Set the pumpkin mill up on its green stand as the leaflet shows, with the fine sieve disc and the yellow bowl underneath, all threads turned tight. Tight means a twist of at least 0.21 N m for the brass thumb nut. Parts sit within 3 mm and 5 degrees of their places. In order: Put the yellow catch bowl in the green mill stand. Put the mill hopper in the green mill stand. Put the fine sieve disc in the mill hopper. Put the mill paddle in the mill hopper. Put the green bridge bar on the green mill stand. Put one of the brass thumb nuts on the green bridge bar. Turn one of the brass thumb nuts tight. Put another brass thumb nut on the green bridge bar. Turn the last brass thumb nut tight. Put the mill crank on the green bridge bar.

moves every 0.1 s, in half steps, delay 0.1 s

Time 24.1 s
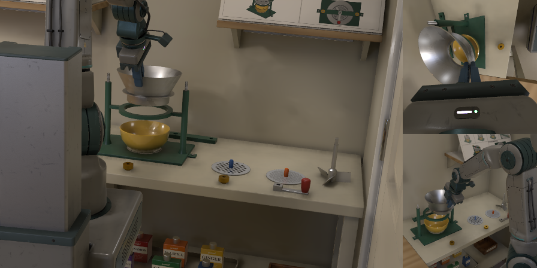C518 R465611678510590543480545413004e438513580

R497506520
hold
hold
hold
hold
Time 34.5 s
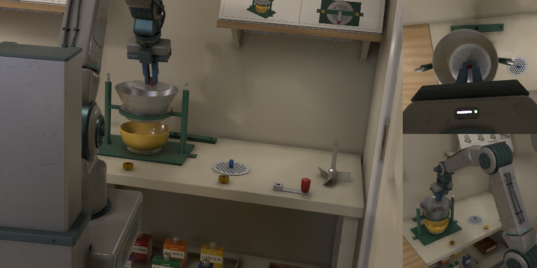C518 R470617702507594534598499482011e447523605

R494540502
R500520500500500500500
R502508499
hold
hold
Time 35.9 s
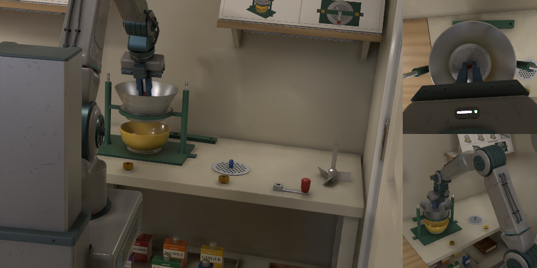C518 R467627703506594534599499484011e447526609

R503530498
R499526498
R499524498
R502520499
R500518500
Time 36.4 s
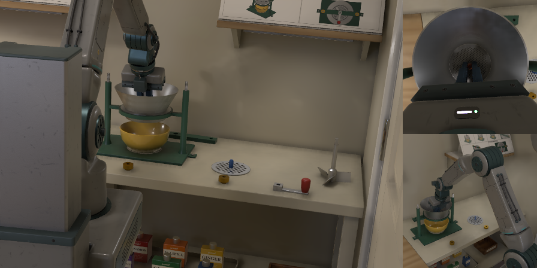C518 R468635702507593535599499484011e448528612

hold
R499504498
hold
hold
R500504500500500500515
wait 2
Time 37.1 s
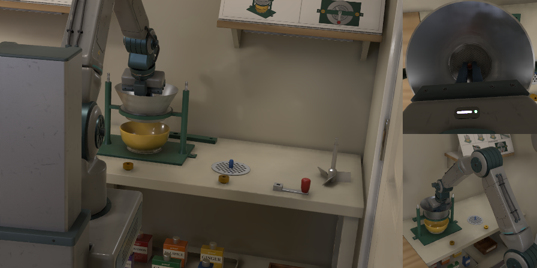C518 R468637702506593535599499484019e449529613

hold
R500486497
R500462493
R505440486
R516426481500500497500
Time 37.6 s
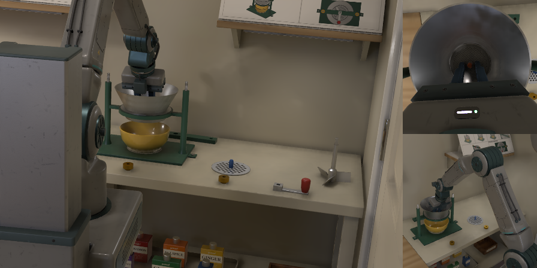C518 R468634702506593535599499484026e448527611

R534424475
R553426468500500497500
R574440462501502494512
R588458461500504493500
R598476461498504494500
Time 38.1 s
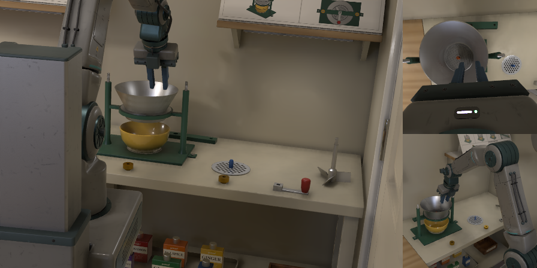C518 R479615694510593536598496483028e450520598

R606492465498504494500
R607506470498504494500
R607518473497504492500
R607522472495504494500
R607524472496504495500
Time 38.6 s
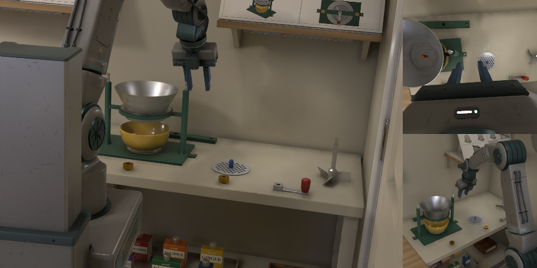C518 R507614685516593534597490480038e458520596

R607522473498506494500
R606522471
R606522471499504498500
R606520471
R604520472501502502500
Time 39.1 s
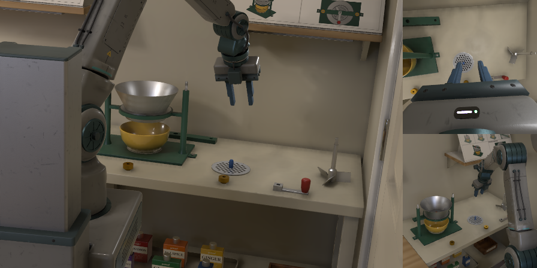C518 R536620677521593531596486476038e472526600

R603518471501502504500
R606518471502502506500
R604520472503500508500
R603520471503500508500
R603518471502502509500
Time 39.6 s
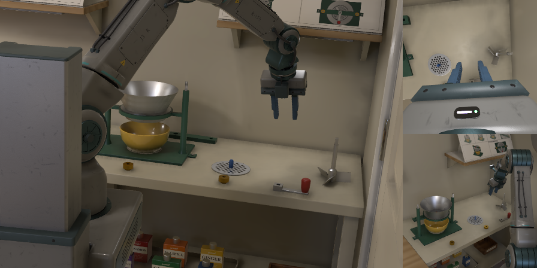C518 R565625669517594531596491475038e491536600

R601518472502502509500
R595518474503500508500
R580514477504500505500
R560510483502500503500
R533506490
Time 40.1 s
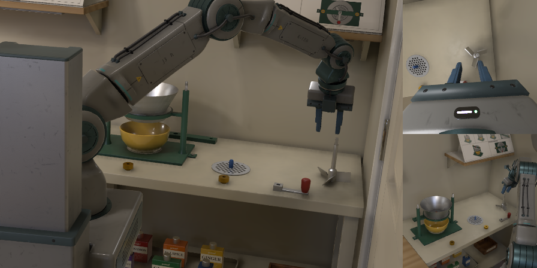C518 R591630661510594533597499474038e511553598

R513502498
hold
hold
hold
hold
hold
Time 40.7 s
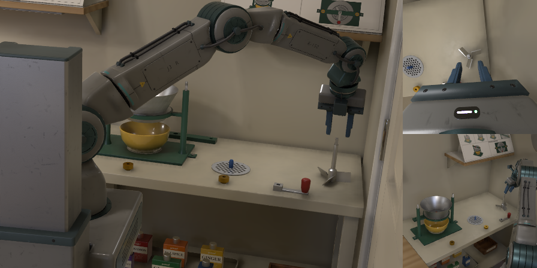C518 R595631660509594533597500474038e514558598

hold
R500522507498500501492
R502544516
R504558522
R505558524
R504552519
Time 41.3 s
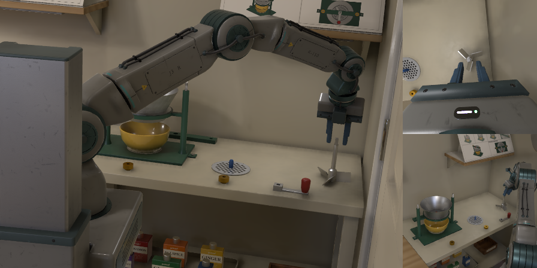C518 R596639662508594532597500474030e516563600

R502542516
R502522509
hold
hold
R500498500500502500470
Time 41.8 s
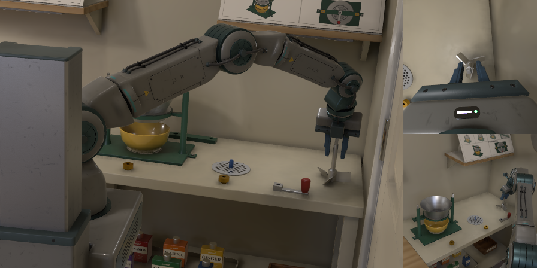C518 R596648666509594533597500474030e518570603

hold
hold
hold
R499496498
R499480498
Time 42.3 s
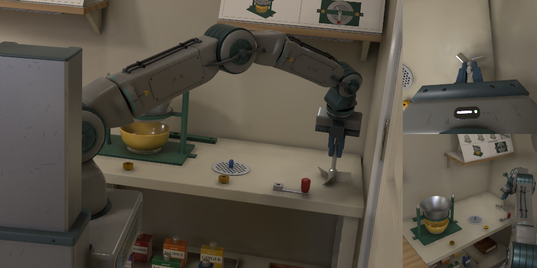C518 R596647666509594533596500474011e518570603

R500462500
R500458500
R500466500
R500478500
R500492500
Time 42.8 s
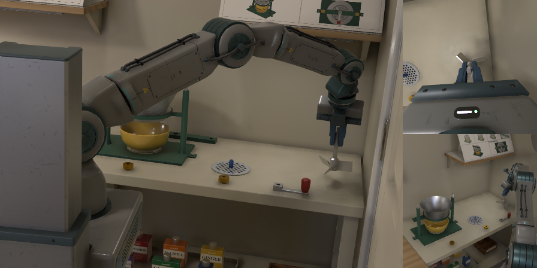C518 R596639666509594533596500473011e517567602

hold
hold
hold
R478490501
R455480504500500497500e461438504
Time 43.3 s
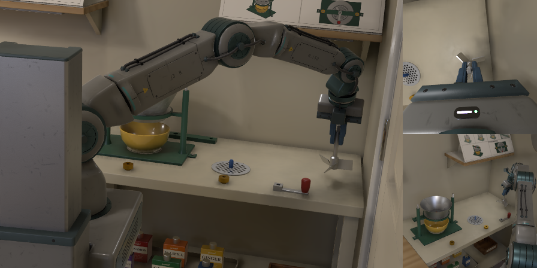C518 R596639666509594532596500473011e517567602

R430468507500502493500
R413462510498502494500
R404460509498502494500
R402460509498502494500
R402458509498502494500
